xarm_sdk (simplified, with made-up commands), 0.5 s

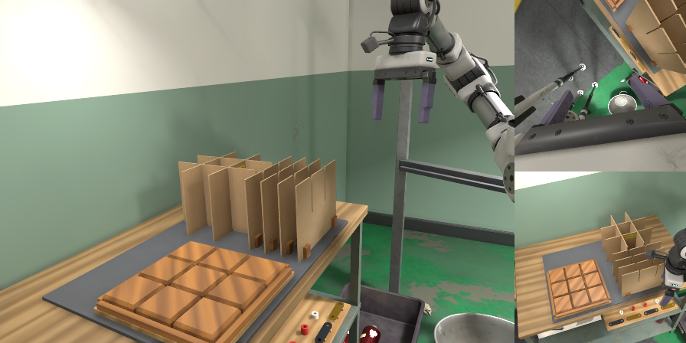R 484 100 350, 0 13 -99, 94 -33 -4, 105. Base. Camera 204 884 458, 63 -73 -26, -77 -64 -4
arm.set_servo_cartesian([484.2, 99.8, 349.8, -177.6, -6.9, 70.2])
arm.set_gripper_position(810)
base.move(0.0, 0.0, 0.0)

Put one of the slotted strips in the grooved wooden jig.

arm.set_servo_cartesian([594.1, 99.9, 314.1, -181.4, -10.3, 71.8])
arm.set_gripper_position(425)
base.move(0.2, -0.1, 0.0)
